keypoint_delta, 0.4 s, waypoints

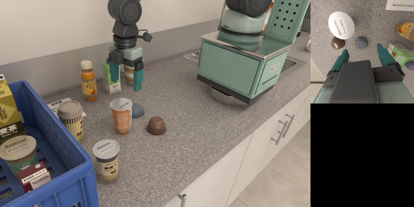R -78 356 652, -1 100 0, -81 0 58, 88. Camera 492, 3 56 83, 100 -5 0

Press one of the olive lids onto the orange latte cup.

R523567521505500506496501493
